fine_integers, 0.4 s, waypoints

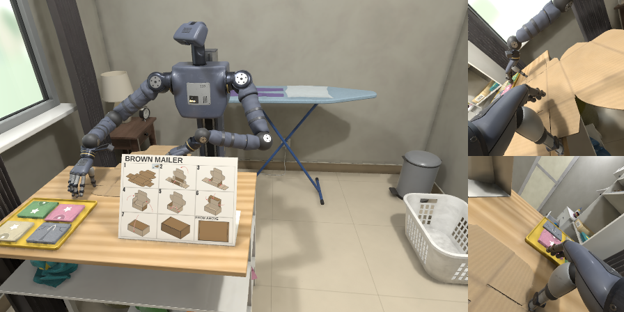R 605 -415 25, 24 2 -97, 97 6 24, 96, tips 15 -12 123, 21 106 124, 4 106 125, -13 107 122, -28 104 102. L 380 -82 24, 4 -23 -97, -16 96 -23, 96, tips 15 12 123, 21 -106 124, 4 -106 125, -13 -107 122, -28 -104 102. Base. Camera 1597 385 745, -87 -13 -47, -12 99 -3
60474,-41472,2517,20324,21562,2653,9600,1501,-1220,12301,2111,10567,12423,396,10634,12532,-1254,10671,12162,-2813,10438,10222,38044,-8174,2445,-2604,30893,-3631,9600,1500,1221,12301,2108,-10567,12423,400,-10621,12529,-1251,-10689,12154,-2812,-10439,10221,0,0,0

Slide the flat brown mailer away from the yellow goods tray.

60927,-39393,2447,19921,21992,2670,9600,1492,-1200,12307,2113,10562,12425,393,10631,12533,-1256,10666,12164,-2814,10434,10224,40406,-7808,2321,-3554,30685,-3769,9600,1511,1199,12309,2108,-10567,12423,401,-10621,12530,-1251,-10690,12154,-2812,-10439,10221,-2,0,0
